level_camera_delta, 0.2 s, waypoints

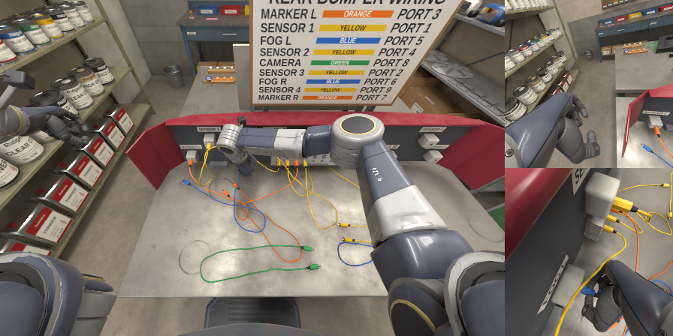R -53 561 449, -46 81 36, 86 50 -3, 1, tips 16 35 105, 19 58 108, 7 45 63, -10 43 56, -22 41 51. L -445 331 364, 33 93 19, 50 0 -87, 15, tips 18 -26 106, 17 -69 107, 6 -44 74, -10 -41 66, -22 -40 59. Base. Head 0 52. Camera 1435, 0 79 61, 100 0 0

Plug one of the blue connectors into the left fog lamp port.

R499497507496500500499t504519488i504479486m500500500r500500500l501499501 L500500501500500500500t500500500i500499500m500500500r500500499l500500500 B500500500 E499500
